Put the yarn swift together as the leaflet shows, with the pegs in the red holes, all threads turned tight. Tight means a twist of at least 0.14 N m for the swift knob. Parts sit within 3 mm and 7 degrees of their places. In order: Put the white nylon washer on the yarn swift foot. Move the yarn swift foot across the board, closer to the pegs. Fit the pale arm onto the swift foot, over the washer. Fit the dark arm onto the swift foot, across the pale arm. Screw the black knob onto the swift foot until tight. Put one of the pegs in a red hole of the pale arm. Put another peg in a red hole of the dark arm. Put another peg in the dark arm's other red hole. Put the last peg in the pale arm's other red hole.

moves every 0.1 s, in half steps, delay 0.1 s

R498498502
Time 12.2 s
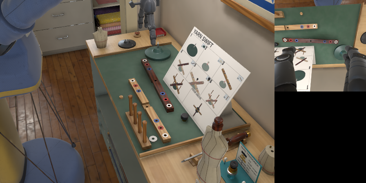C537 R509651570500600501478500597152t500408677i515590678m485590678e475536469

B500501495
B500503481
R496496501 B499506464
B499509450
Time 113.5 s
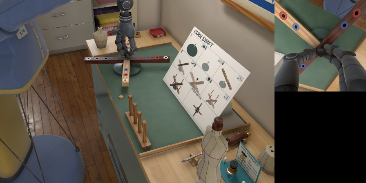C537 R483688587500600500437500578020t500478676i515521678m485521678e472555489

R496498502500594500500
R496498502500592500500e509526491
R496498502498594501500
R497498504498594501500
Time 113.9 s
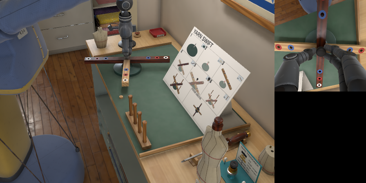C537 R483688587500600501512499599020t500478676i515521678m485521678e474561486

R497498503499592498500t500509497i500493498m500492497e510526493
R497498504499582498500t500504499i500497499m500496499
R497498504500562500500t500500499i500501500m500501500
R497498504500538500500t500499500i500502500m500502500
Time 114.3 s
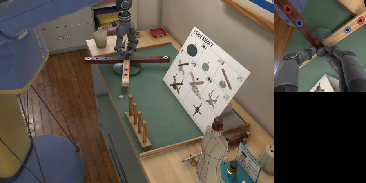C537 R483688587501600500572499570021t500477676i515521678m485521678e476566485

Rt500498500i500503500m500503500
Rt500497500i500504500m500504500
R498498501t500494500i500506500m500506500
hold
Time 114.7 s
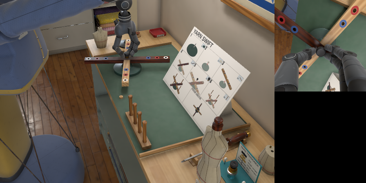C537 R482688587501600500582499557025t500475676i515523678m485523678e477568485

R498498501500488500500i500504500e498494501
R498498501500466500500
R499498503500442500500
R501498502500420500500e494482505
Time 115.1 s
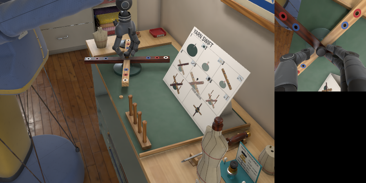C537 R483688587501600500578499563036t500470676i515528678m485528678e476567485

R500498500500410500500
R498498501500406500500e490476507
R500498500500408500500
R502496504500408500500e491476509
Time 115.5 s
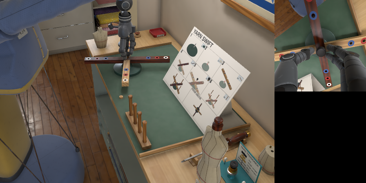C537 R483688587500600500519500598036t500470676i515529678m485529678e474562486

R501498502500408500500
R502496504500408500500e489476510
R501498502500406500500
R500498504500406500500e489476514
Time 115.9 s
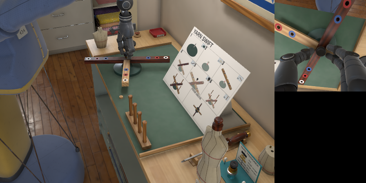C537 R483688587500600500451500587036t500470676i515529678m485529678e472556489

R500498504500406500500
R500498504500408500500e487474515
R499498503500408500500
R497498504500406500500e487474515
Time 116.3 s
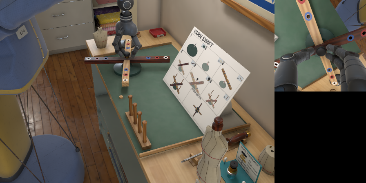C537 R484688587500600500406500534036t500470676i515529678m485529678e469550492

R498498505502406499500
R498498505500408500500e486474518
R497498504500406500500
R497496504500406500500e485472520
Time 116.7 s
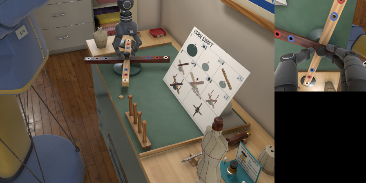C537 R484688588500600500407500464036t500470676i515529678m485529678e466544496

R497498504500406500500
R497498504500406500500e483474521
R496498502501408502500
R496496502502408499500e481474520
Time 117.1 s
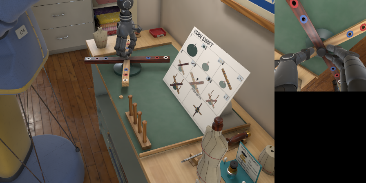C537 R483688588500600500453499412036t500470676i515529678m485529678e462537502

R496498502502406499500
R495498503500406500500m500499500
R496498502500406500500t500504500i500496500m500495500e481478526
R496498502500408500500
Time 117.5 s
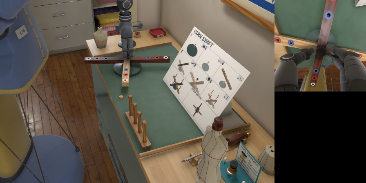C537 R483688588500600500514500401036t500470676i515529678m485529678e457531506

R496498500500418500500t500504500i500496500m500495500e482480524
R496498502501436502500t500504500i500496500m500495500
R498498501501460502500t500504500i500496500m500495500
R498498501500484500500t500504500i500496500m500501500
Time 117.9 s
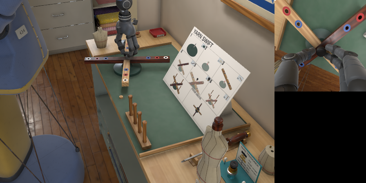C537 R482688588500600500574500433027t500474676i515525678m485524678e453526511

Rt500501500i500496500m500501500
Rt500499500i500495500
Rt500503499i500498499m500496499
R499498503500514500500t500507498i500496498m500493498
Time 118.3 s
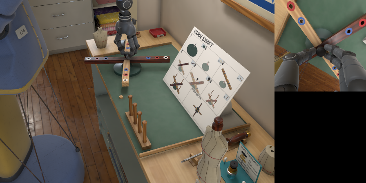C537 R483688588500600500579500438024t500476677i515521678m485523678e453526512

R499498503500534500500t500506498i500497498m500494498
R499498503500558500500t500506498i500496498m500494498e516518486
R500498504500580500500t500506498i500495498m500493498
R500498504499590498500t500507497i500494498
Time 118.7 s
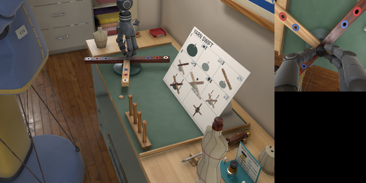C537 R483688588500600500554500416022t500477676i515521677m485522678e454528510

R502498504499592498500t500508497i500493498m500491498e523530478
R501498502500594500500t500509497i500492498m500490497
R501498502500594500500t500510497e522530476
R501498502498592501500
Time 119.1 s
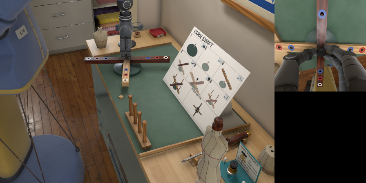C537 R483688588500600500496500400021t500478676i515521677m485522678e459534504

R499498503498592501500
R501498502499594498500e520532477
R501498502499594498500
R499498503499594498500e519532480
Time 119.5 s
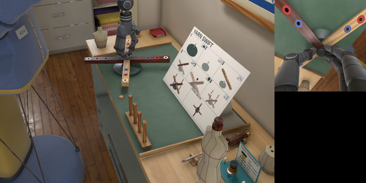C537 R484688588500600500432500427020t500478676i515521678m485522678e463540499

R501498502500592500500
R498498501500592500500e518530481
R498498501500594500500
R499498503498594501500e517530485
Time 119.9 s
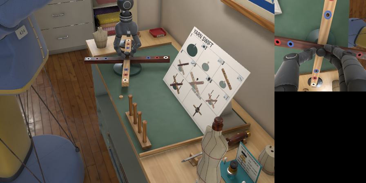C537 R484688587500600501400500498020t500478676i515521678m485522678e467546494

R498498501498594501500
R498498501499594498500
R498498501499594498500e513530485
R498498501500592500500
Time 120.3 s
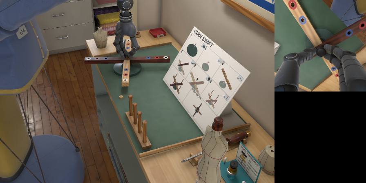C537 R483688587500600500424500565020t500478676i515521678m485522678e471553490

R499498503500592500500e512528488
R499498503497594499500
R497498503497594499500
R497498503500594500500e512528488
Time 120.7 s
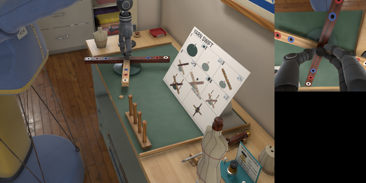C537 R483688587500600500484500599020t500478676i515521678m485521678e473558488

R498498501500594500500
R496498502499594498500
R497498504499594498500i500494498e509526491
R497500503500582500500t500505498i500497499m500496499
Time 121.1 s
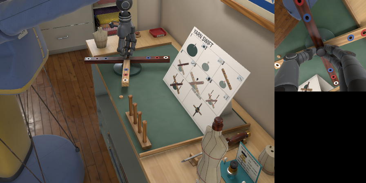C537 R483688587500600500553500585020t500478676i515520678m485521678e476565486

R499498503500564500500t500499500i500501500m500501500
R499498503500540500500t500498500i500502500m500502500
R498500501500516500500t500498500i500503500m500503500
Rt500497500i500504500m500504500
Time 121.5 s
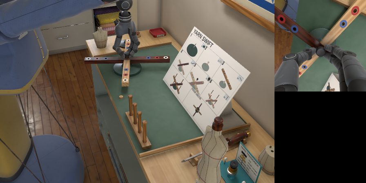C537 R483688587500600500582500558023t500476676i515521678m485522678e477569485

Rt500494500i500507500m500506500
Rt500495500
R499498503498490501500
R499498503498468501500e496488506
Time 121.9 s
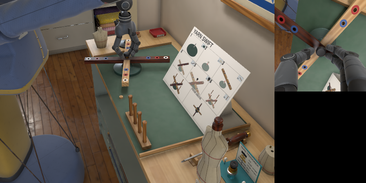C537 R483688587500600500582500558035t500470677i515528678m485528678e477569484

R498498501500444500500
R498496501502422499500
R500496500502410499500e491476504
R500498500500408500500
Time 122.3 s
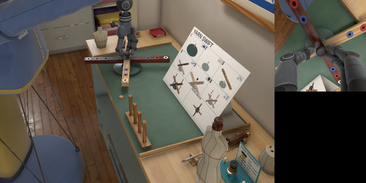C537 R483688587500600500547500588037t500470676i515529678m485529678e476566485

R499498503500406500500e491476509
R502498504500408500500
R501498502500408500500e489476510
R501498502500406500500
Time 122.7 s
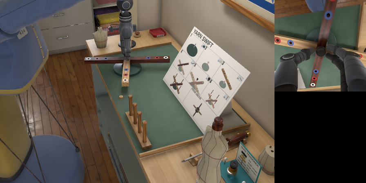C537 R483688587500600500487500599037t500470676i515529678m485529678e474560487

R501498502500406500500e490476511
R500498504500406500500
R500496504502408499500e488474512
R500498504502406499500
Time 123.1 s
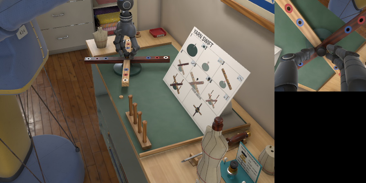C537 R484688587500600500419500559037t500470676i515529678m485529678e471554490

R500498504500406500500
R497498504500408500500e487476519
R498498505500408500500
R497498504500408500500
